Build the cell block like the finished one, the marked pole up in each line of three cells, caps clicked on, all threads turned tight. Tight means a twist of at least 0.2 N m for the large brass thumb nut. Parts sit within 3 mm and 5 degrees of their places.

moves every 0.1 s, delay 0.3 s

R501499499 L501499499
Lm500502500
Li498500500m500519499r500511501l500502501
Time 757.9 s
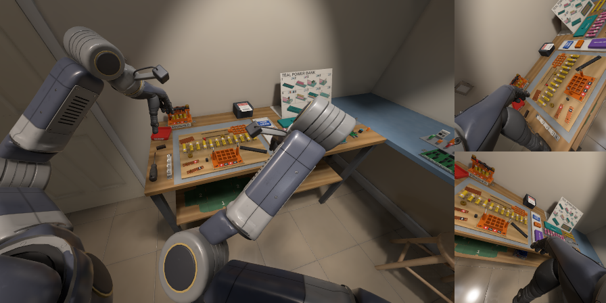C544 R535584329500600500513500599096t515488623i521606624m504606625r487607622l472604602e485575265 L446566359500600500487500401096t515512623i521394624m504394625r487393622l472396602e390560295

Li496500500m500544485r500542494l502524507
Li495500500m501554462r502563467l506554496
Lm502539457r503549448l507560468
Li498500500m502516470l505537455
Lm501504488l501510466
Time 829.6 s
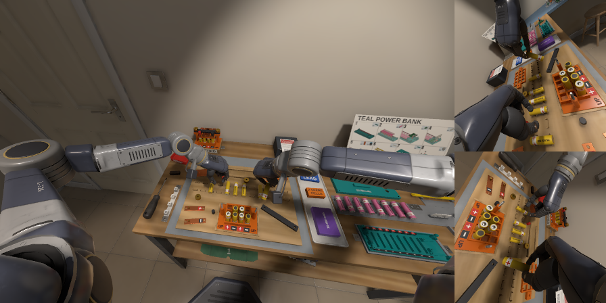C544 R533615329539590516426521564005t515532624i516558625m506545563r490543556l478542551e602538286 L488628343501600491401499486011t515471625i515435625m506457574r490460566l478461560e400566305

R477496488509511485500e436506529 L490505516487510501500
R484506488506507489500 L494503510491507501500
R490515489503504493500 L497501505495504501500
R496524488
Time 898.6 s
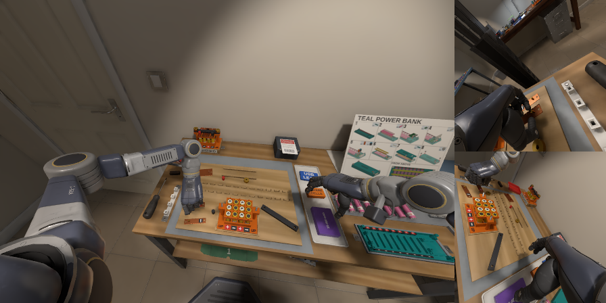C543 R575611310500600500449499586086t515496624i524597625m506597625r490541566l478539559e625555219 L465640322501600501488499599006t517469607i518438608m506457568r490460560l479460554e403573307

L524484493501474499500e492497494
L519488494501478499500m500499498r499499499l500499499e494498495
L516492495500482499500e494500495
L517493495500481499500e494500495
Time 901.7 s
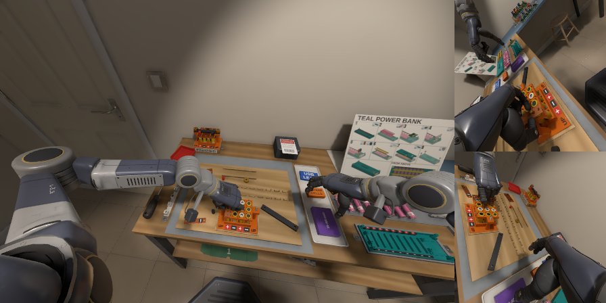C543 R575611310500600500449499586086t515496624i524597625m506597625r490541566l478539559e625555219 L499632313499599513401497511007t517469607i518438608m506455562r490458556l478458551e399565305

L499502499498500500500
L499502500496499501500
L499502500497498501500
L499502500498497500500
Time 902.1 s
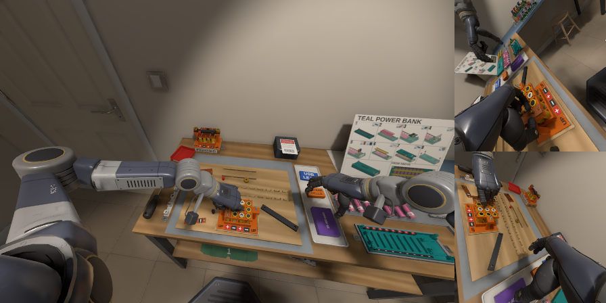C543 R575611310500600501449499586086t515496624i524597625m506597625r490541566l478539559e625555219 L499633313500599513401498511007t517469607i518438607m506455562r490458556l478458551e398566304

L499502500498501500500
L500502500498506501500
L500502500498503501500
L499502499499498500500
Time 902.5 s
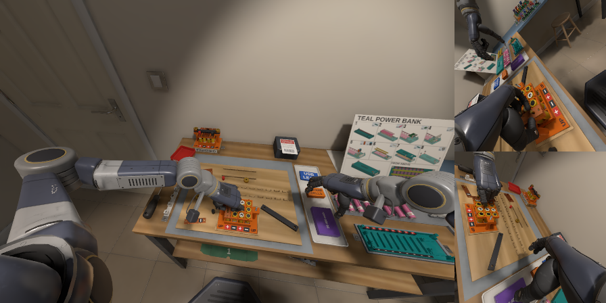C543 R575611310500600501449499586086t515496624i524597625m506597625r490541566l478539559e625555219 L499633313499600509400498509008t517469607i518438607m506455562r490458556l478458551e399567305

hold
hold
hold
L499501499
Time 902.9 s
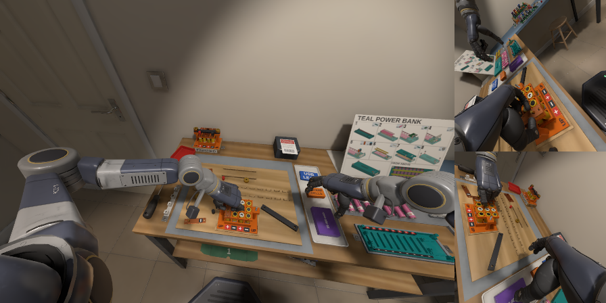C543 R575611310500600500449499586086t515496624i524597625m506597625r490541566l478539559e625555219 L500633313499600507401498511008t518469607i518439607m506455562r490458556l478458551e399567305

L499500499e500496501
L499499499
L499498499
hold
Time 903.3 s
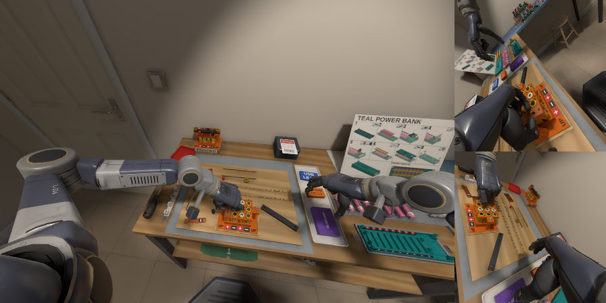C543 R575611310500600500449499586086t515496624i524597625m506597625r490541566l478539559e625555219 L500633314499600507401498511008t518469607i518439607m506455562r490458556l478458551e399567305

hold
hold
L499498499502498500500
L499497498504497499500
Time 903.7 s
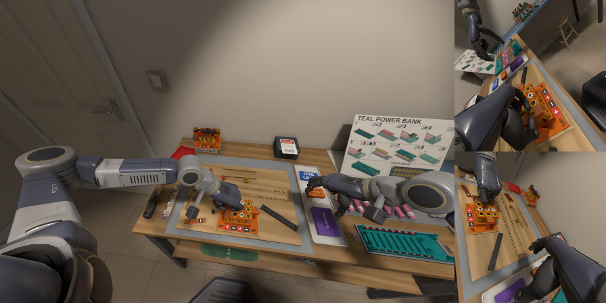C543 R575611310500600500449499586086t515496624i524597625m506597625r490541566l478539559e625555219 L499633313499600507401498511008t518469607i518438607m506455562r490458556l478458551e399566305

L500497498504497499500
L500498498504497499500
hold
L499502499
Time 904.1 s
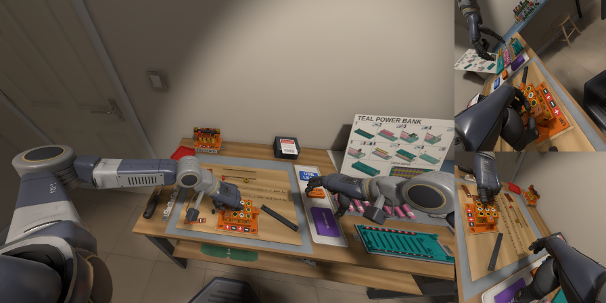C543 R575611310500600500449499586086t515496624i524597625m506597625r490541566l478539559e625555219 L499632313499599510400498508008t518469607i518438608m506455562r490458556l478458551e398565305

L499504499
L499504499
L500502499499500500500
L500500499497500500500
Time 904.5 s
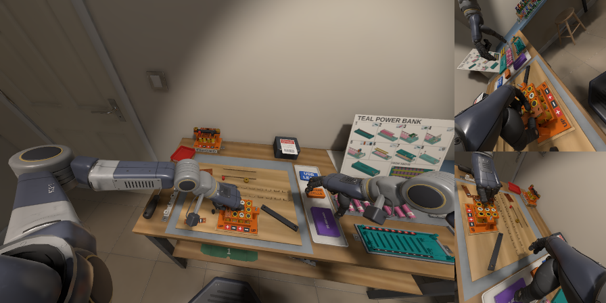C543 R575611310500600500449499586086t515496624i524597625m506597625r490541566l478539559e625555219 L499632313499599513400499506008t518469607i518438608m506455562r490458556l478458551e398565304

L499500499497498500500
L499500500498497501500
L498500500498496501500
L499500500499496500500e501497501
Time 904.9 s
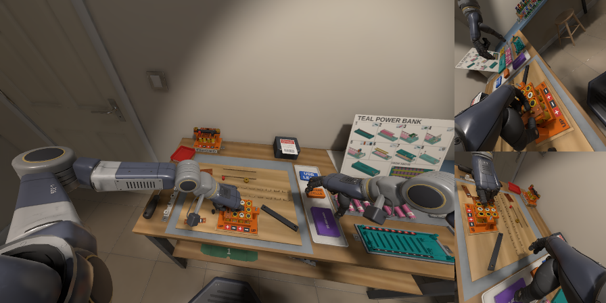C543 R575611310500600500449499586086t515496624i524597625m506597625r490541566l478539559e625555219 L499633313499599510400499506007t518469607i518438608m506455562r490458556l478458551e398566304

L499500499499500499500
L500499498499504500500
L501499499500505500500
L501500499500505500500
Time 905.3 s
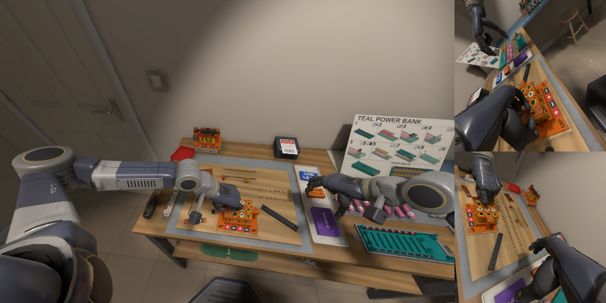C543 R575611310500600500449499586086t515496624i524597625m506597625r490541566l478539559e625555219 L499633313498600507400498501007t518469607i518438608m506455562r490458556l478458551e398565305

L500500499500505500500
L500499499500505500500
L500499499500502500500
L499500499500498500500t502489494i501508497r500499500
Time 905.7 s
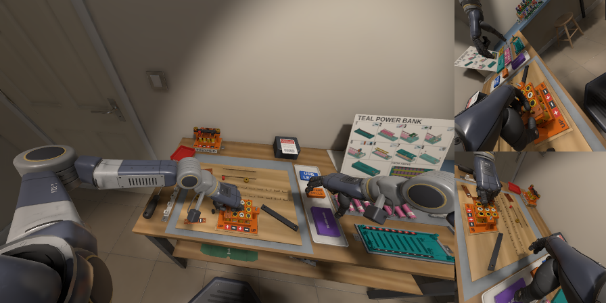C543 R575611310500600500449499586086t515496624i524597625m506597625r490541566l478539559e625554219 L500633313499600507400498508007t518469607i518438608m506455562r490458556l478458551e399566305

L499500499499496500500
L499500499499496500500
hold
hold
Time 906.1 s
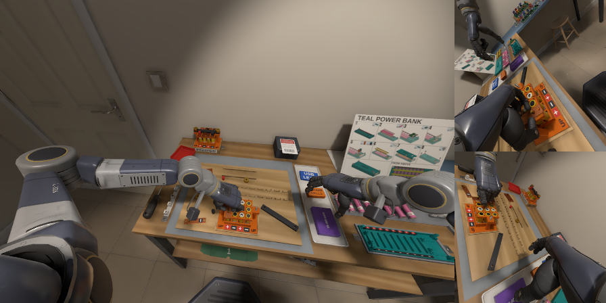C543 R575611310500600500449499586086t515496624i524597625m506597625r490541566l478539559e625554219 L500633313499600507400498509007t518469607i518438608m506455562r490457556l478458551e399566305

L499499499501499499500
L499498499
L499499499499500500500
L500500499497500500500e503499502
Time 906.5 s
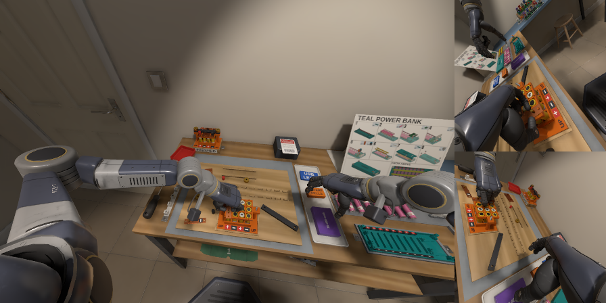C543 R575611310500600500449499586086t515496624i524597625m506597625r490541566l478539559e625555219 L500633313499600506400498506007t518468606i518438608m506455562r490457556l478458551e399566305

L500500500497498500500t501491495i502509495
L499500500498497500500
L498500499498496500500
L498500499499496500500
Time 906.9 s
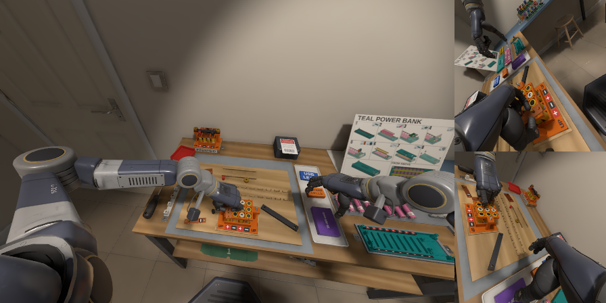C543 R575611310500600500449499586086t515496624i524597625m506597625r490541566l478539559e625555219 L499633313499600504400499505007t518468606i518438609m506455562r490457556l478458551e399566305

L500500499499500500500
L501499499499504500500
L501499499500505500500
L501499499500505500500
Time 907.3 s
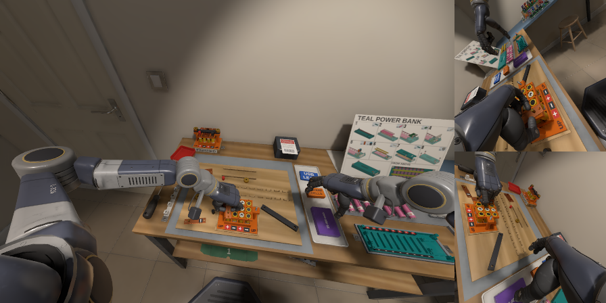C543 R575611310500600500449499586086t515496624i524597625m506597625r490541566l478539559e625555219 L499634313499600501400499500007t519468606i518438608m506455562r490457556l478458551e398566304

L501499499500505500500
L502500499500505500500t499491496
L501500498500502500500
L500500499500498500500
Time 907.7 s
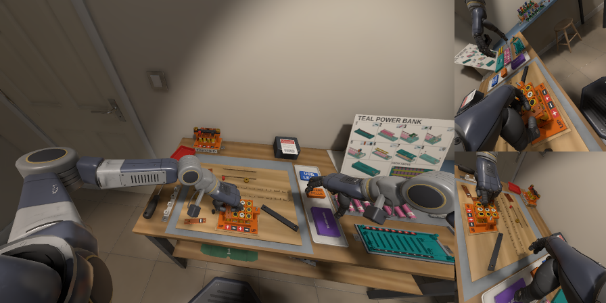C543 R575611310500600500449499586086t515496624i524597625m506597625r490541566l478539559e625555219 L499634313499600500400499508007t520469606i518438608m506455562r490457556l478458551e399567305

L500500499499496500500
L500499499499497500500
L500499499500498500500
hold
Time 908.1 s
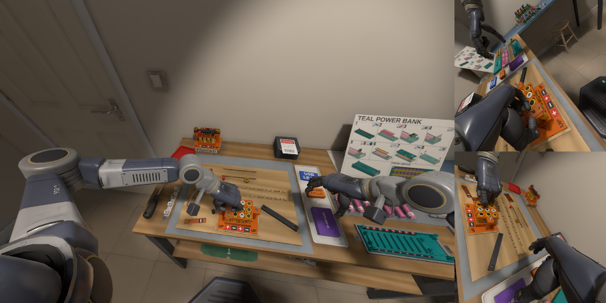C543 R575611310500600500449499586086t515496624i524597625m506597625r490541566l478539559e625555219 L499634313499600500400499508007t519469607i518438608m506455562r490457556l478458551e399568305

hold
L500497499e500496501
L500494499e500494501
L500493499
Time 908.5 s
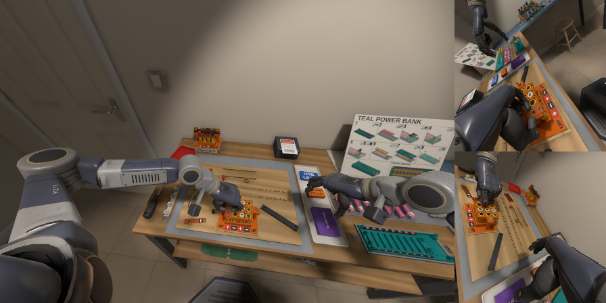C543 R575611310500600500449499586086t515496624i524597625m506597625r490541566l478539559e625555219 L499634313499600499400499505007t519469607i518439608m506455562r490457556l478458551e399567305

L500494499
L499497499
hold
L499499499
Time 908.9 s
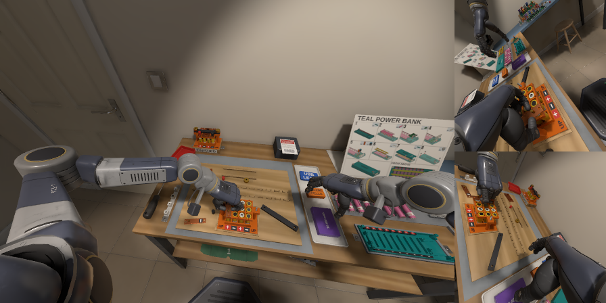C543 R575611310500600500449499586086t515496624i524597625m506597625r490541566l478539559e625555219 L499632313499600500400499505007t518469607i518438608m506455562r490457556l478458551e399566305

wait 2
L500500499501502500500
L500500499502504500500
L500500499503506500500
L500500498504508500500
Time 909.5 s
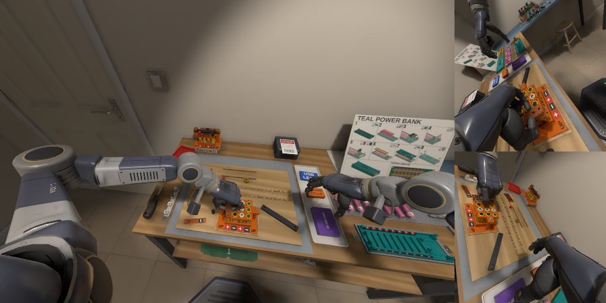C543 R575611310500600500449499586086t515496624i524597625m506597625r490541566l478539559e625555219 L499631313499600500400499506007t518469607i518438608m506455562r490457556l478458551e399566305

L500500498503507500500
L500500498502505500500
hold
hold
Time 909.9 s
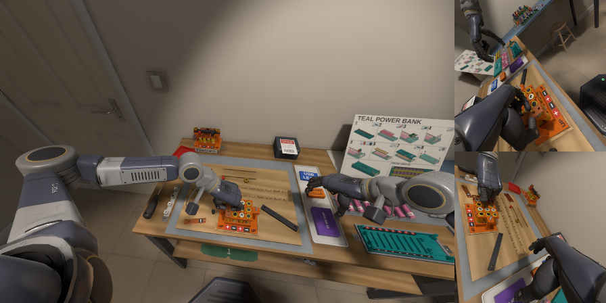C543 R575611310500600500449499586086t515496624i524597625m506597625r490541566l478539559e625555219 L500632313499600505401498516007t518469607i518438608m506455562r490457556l478458551e400566306

L499499500502499500500
L499499499503498499500
L499499499502498499500
hold
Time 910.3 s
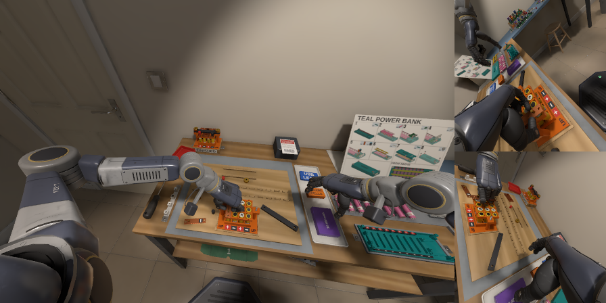C543 R575611310500600500449499586086t515496624i524597625m506597625r490541566l478539559e625555219 L500632313499600507402498518007t518469607i518438608m506455562r490457556l478458551e400566306

hold
L499500499501498500500t499490495i501509495
L499500499501497499500e498496499
L499500498501498499500
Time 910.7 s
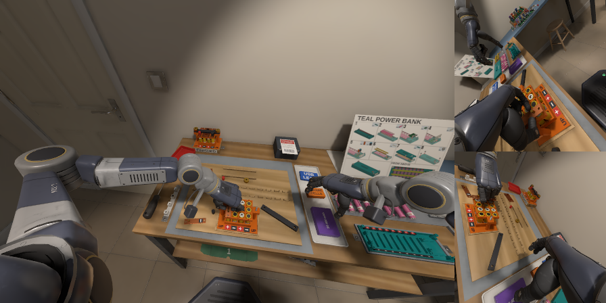C543 R575611310500600501449499586086t515496624i524597625m506597625r490541566l478539559e625555219 L500631313499600508401498516007t518469607i518438608m506455562r490457556l478458551e399566305

hold
hold
hold
L499499499499498500500
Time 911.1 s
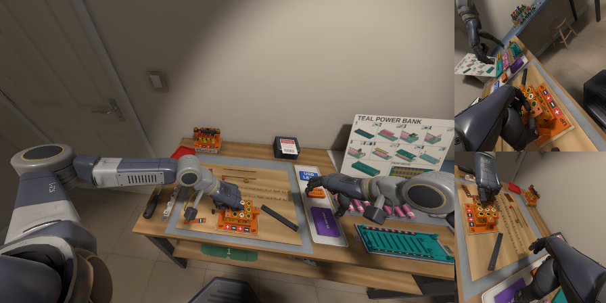C543 R575611310500600501449499586086t515496624i524597625m506597625r490541566l478539559e625555219 L500631313500600510401499514007t517469607i518438608m506455562r490457556l478458551e399565305

L499500499499497500500
L499501499500498500500
L499502498
L499503498
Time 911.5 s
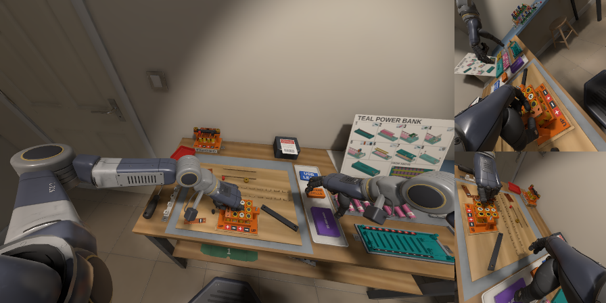C543 R575611310500600500449499586086t515496624i524597625m506597625r490541566l478539559e625555219 L500631313500600509401499512007t517469607i518438608m506455562r490457556l478458551e399565305

L499504499
L499503500498500500500
L499501500496500500500
L499500500497498500500
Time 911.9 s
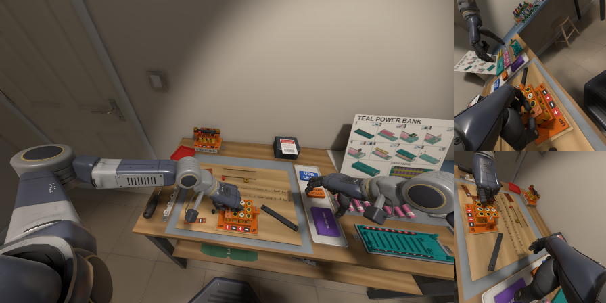C543 R575611310500600500449499586086t515496624i524597625m506597625r490541566l478539559e625555219 L499633313500600509401499511007t517469607i518438608m506455562r490457556l478458551e399565305

L499500499498497500500
L499500499499496500500
L499500499499497500500
L499499499499500500500
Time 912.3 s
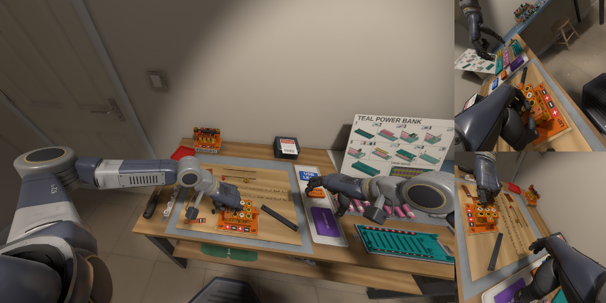C543 R575611310500600500449499586086t515496624i524597625m506597625r490541566l478539559e625555219 L499634313499600505400499509007t517469607i518438608m506455562r490457556l478458551e399566304

L500499499499503500500
L501500499500505500500
L501500499500506500500
L500499499500505500500
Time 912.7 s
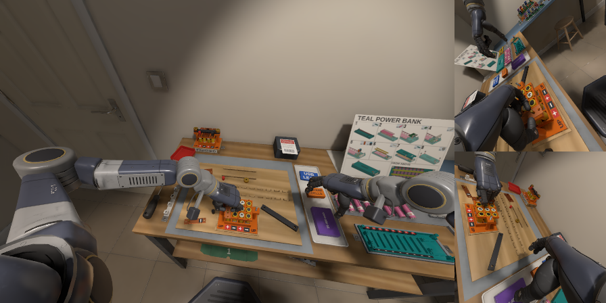C543 R575611310500600500449499586086t515496624i524597625m506597625r490541566l478539559e625555219 L499634313499600503400499507007t517469607i518438608m506455562r490457556l478458551e399567305

L500499499500504500500
L500500499500501500500e502497502
L499500499500498500500
L499499499499497500500
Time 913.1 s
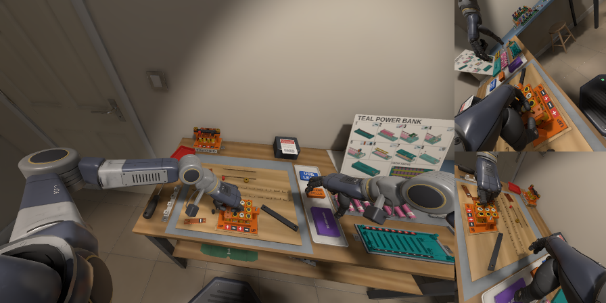C543 R575611310500600500449499586086t515496624i524597625m506597625r490541566l478539559e625555219 L500634313499600503401499515007t517469607i518438608m506455562r490457556l478458551e399568305

L498499500499496500500
hold
L499500499
hold
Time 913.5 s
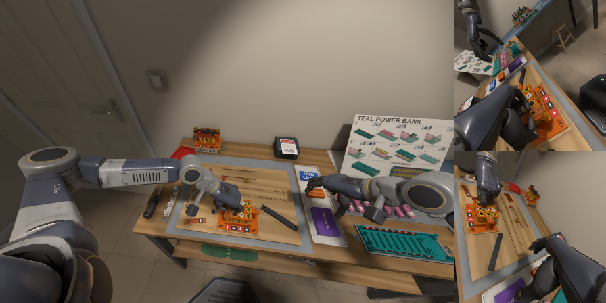C543 R575611310500600500449499586086t515496624i524597625m506597625r490541566l478539559e625555219 L500634313499600501401499512007t517469607i518438608m506455562r490457556l478458551e399567305

hold
Lt501493497i501507496
L499500499501500500500t500498499i500503499
Lt500501500i500499500
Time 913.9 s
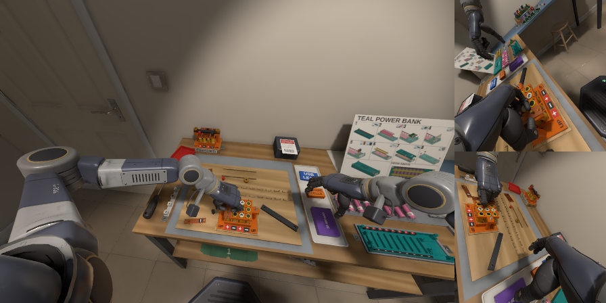C543 R575611310500600500449499586086t515496624i524597625m506597625r490541566l478539559e625555219 L499634313499600501401499511007t516469607i518438608m506455562r490457556l478458551e399567305

L499499499500500500500t500503500i500498500
Lt500504501i500496500
Lt500505501i499494500m500501504r500502502l500501501
L499495499t500504500m500501506r500501504l500501503
L500489499t501502499m500500506r500503505l500501503
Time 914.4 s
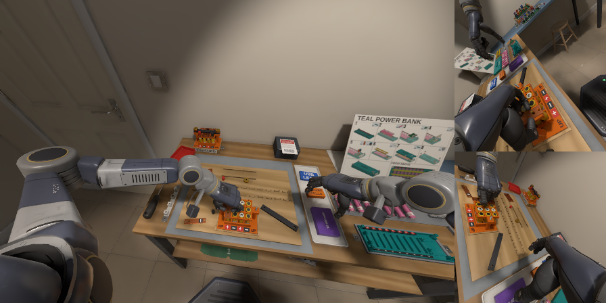C543 R575611310500600500449499586086t515496624i524597625m506597625r490541566l478539559e625555219 L499634313499600502401499511010t516471607i518437608m506455562r490457556l478458551e399567305

L500481499m500500506r500501506l501502506
L499476499500501500500m500500505
L495479498499505500500m500501504r500499503l501501504
L491487498499509500500m500500503r500500502
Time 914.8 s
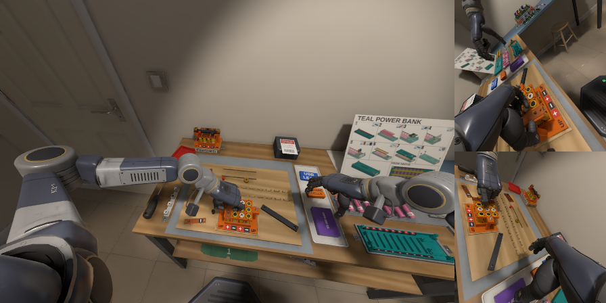C543 R575611310500600500449499586086t515496624i524597625m506597625r490541566l478539559e625555219 L499630313499600502401499511016t517475607i517431608m506456569r490460561l478460554e399565305

L485499499500515500500e495506495
L481508498500521500500m500500501r500500501e496513495
L477513497499526500500e498518496
L475514497499529500500e500516498
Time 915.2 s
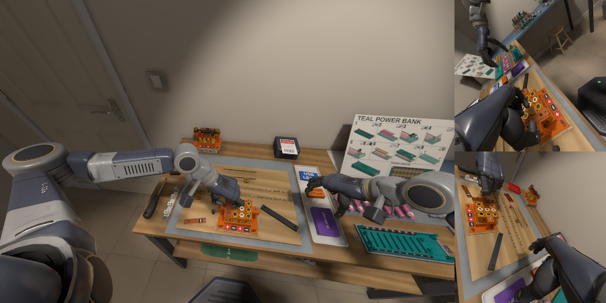C543 R575611310500600501449499586086t515496624i524597625m506597625r490541566l478539559e625555219 L497623313499600502402499521016t517475607i517431608m506456574r490460565l479461559e397564303

L477513497500527500500e502511500
L480511498500523500500e504507502
L483510498500520500500e504503503
L485509498500518500500
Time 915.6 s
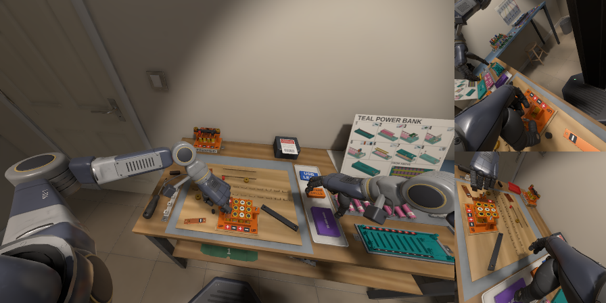C543 R575611310500600500449499586086t515496624i524597625m506597625r490541566l478539559e625554219 L487628312500600501418499557016t517475607i517431608m506456574r490460566l479461559e396571302

L482510498500520501500
L479512498500524501500
L477513497500527500500e506501505
L476514497500527500500e505498505
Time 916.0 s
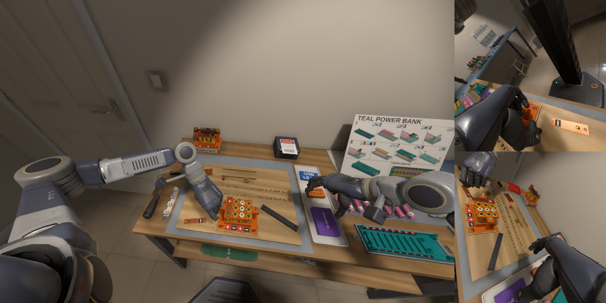C543 R575611310500600501449499586086t515496624i524597625m506597625r490541566l478539559e625555219 L479633311501600501440500580016t517475607i517431608m506456574r490460566l479461559e398573303

L478512498500524501500e506497506
L482509498500520501500
L488506498500514500500
L493504498500508500500
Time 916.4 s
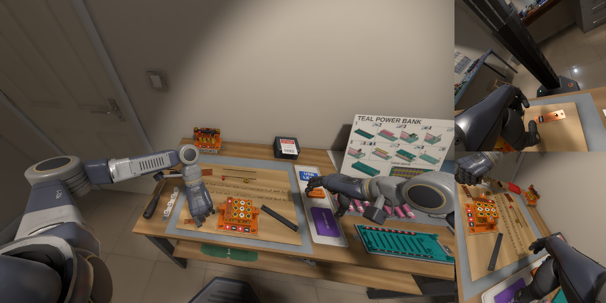C543 R575611310500600500449499586086t515496624i524597625m506597625r490541566l478539559e625555219 L469639310501600500476500597016t517475607i517431608m506456574r490460566l479461559e400573305

L496502499500504500500
hold
hold
L500504499
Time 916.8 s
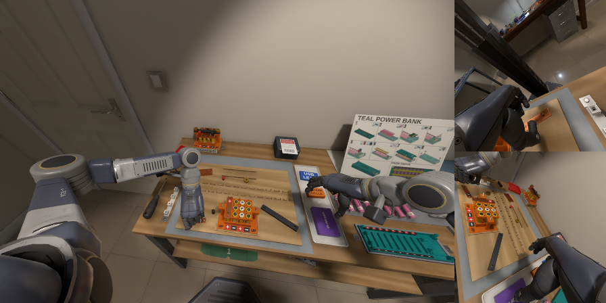C543 R575611310500600500449499586086t515496624i524597625m506597625r490541566l478539559e625555219 L464642310500600500494500600016t517475607i517431608m506456574r490460566l479461559e401573305

L500508499
L499514499500500501500
L499518499
L500516499
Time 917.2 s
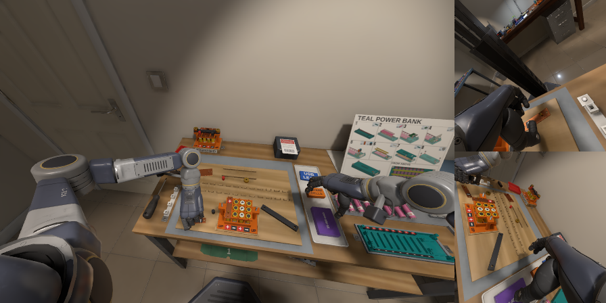C543 R575611310500600500449499586086t515496624i524597625m506597625r490541566l478539559e625555219 L464643310500600500495500600016t517475607i517431608m506456574r490460566l479461559e401574305

L500512499501500500500e504503502
L499508499
L499505500
L499503499
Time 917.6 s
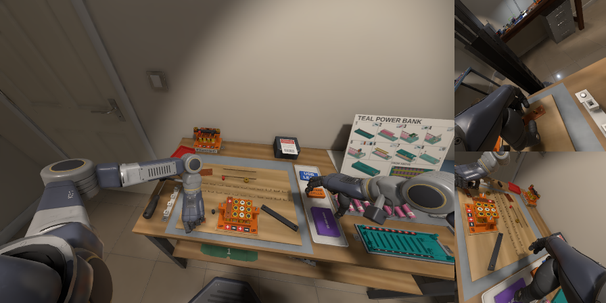C543 R575611310500600500449499586086t515496624i524597625m506597625r490541566l478539559e625555219 L464650310499600500495500600016t517475607i517431608m506456574r490460566l479461559e402577305

L499502500
hold
hold
Lt500495500i500504501
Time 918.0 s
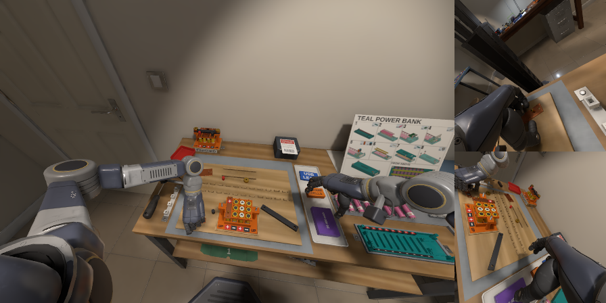C543 R575611310500600501449499586086t515496624i524597625m506597625r490541566l478539559e625555219 L464652310499600500495500600016t517475606i517431607m506456574r490460566l479461559e402578306

hold
hold
Li500505500
hold
Lt500499500i500505501
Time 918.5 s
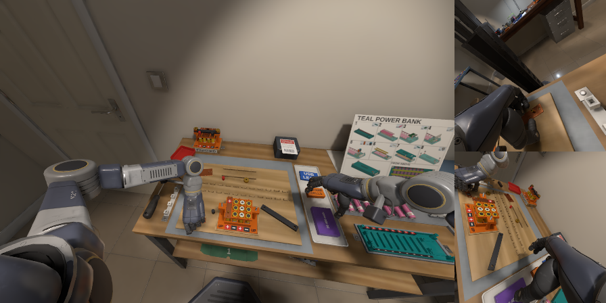C543 R575611310500600501449499586086t515496624i524597625m506597625r490541566l478539559e625555219 L464652310499600500495500600011t517471606i517433607m506457574r490460566l479461559e403578306

Lt500498500
Li500504500
Lt500497500i500505500
L499501501
Lt500501500i500500501
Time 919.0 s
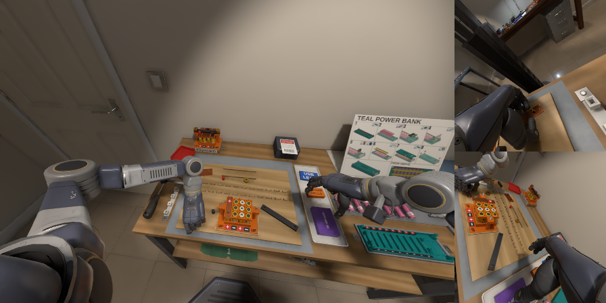C543 R575611310500600501449499586086t515496624i524597625m506597625r490541566l478539559e625555219 L464652310499600500495500600008t517469606i518436608m506457574r490460566l479461559e403578306

L499500501t501498498i501503498m500500499r500500499
L499496501t501495497i501506497m500500497r500500497l500500498
L499491500t501491496i501509496
L500482499m500500497r500500497l501500497
L503473499500498500500i502509496m500500497r500500497
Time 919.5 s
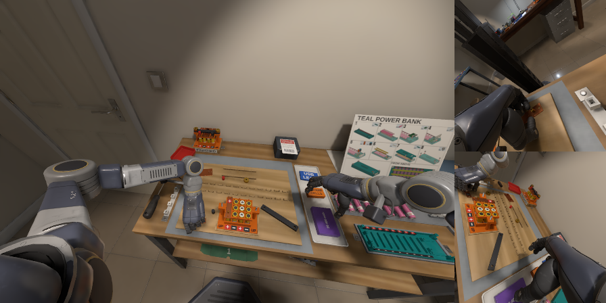C543 R575611310500600500449499586086t515496624i524597625m506597625r490541566l478539559e625555219 L464652310499600500495500600006t517468606i518437607m506457574r490460565l479461559e402577306

L512466499500490499500m500500497r500500497l501499497e498485502
L523461499500482499500m500500497r500500497e498485502
L530460500500477499500m500500497r500500497l500500498e501487503
L534462501500474499500m500500497l500500498
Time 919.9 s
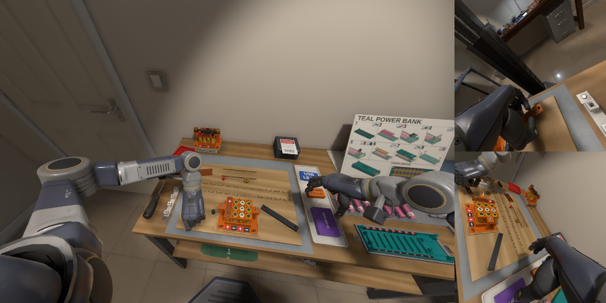C543 R575611310500600501449499586086t515496624i524597625m506597625r490541566l478539559e625555219 L466642310499600500491500600006t518468607i518437608m506456569r490460561l479461556e401572305

L535468500501473498500m500500497r499499498
L534474499501474498500e503491503
L528482499500478499500m500499498r500499498l500499499
L523490500500483499500
